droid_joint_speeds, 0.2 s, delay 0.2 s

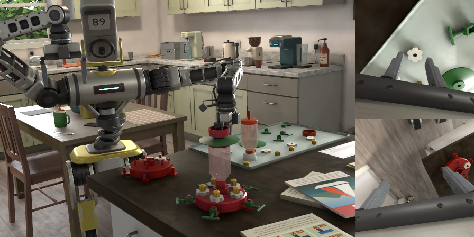R joints 154 45 -108 111 -40 102 -117, 291 -178 305, 0 0 -100, 0 100 0, 110. L joints 115 75 -117 113 -84 85 -98, 384 349 41, 0 -1 -100, -72 69 -1, 46. Torso joints 407. Base. Camera 1742 -346 486, -91 34 -22, 36 93 -5

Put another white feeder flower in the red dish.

[0.00, 0.00, 0.00, 0.00, 0.00, 0.00, 0.00, 0.00, -0.07, 0.00, -0.02, 0.01, -0.05, -0.08, 0.02, 0.58, 0.000, 0.000, 0.000, 0.00]
